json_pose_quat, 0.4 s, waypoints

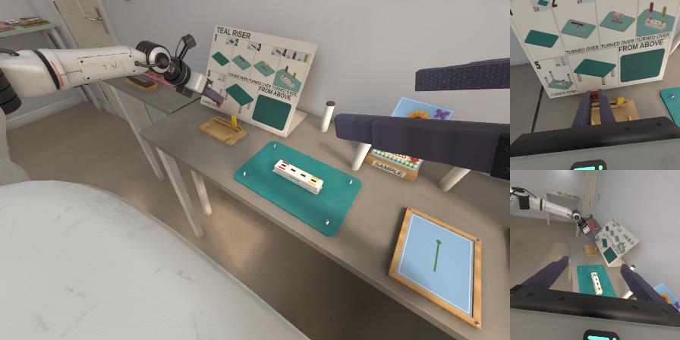R 395 52 347, 35 84 -42, 93 -34 10, 128. L 605 556 103, 71 0 -70, 0 -100 0, 16. Base. Camera 134 47 463, 55 41 -73, 59 -81 0
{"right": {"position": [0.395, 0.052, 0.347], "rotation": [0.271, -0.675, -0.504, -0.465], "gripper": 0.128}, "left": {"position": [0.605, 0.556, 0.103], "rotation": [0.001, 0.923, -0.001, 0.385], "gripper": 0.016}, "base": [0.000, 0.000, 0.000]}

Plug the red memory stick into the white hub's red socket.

{"left": {"position": [0.605, 0.556, 0.120], "rotation": [0.001, 0.923, -0.002, 0.385], "gripper": 0.000}}
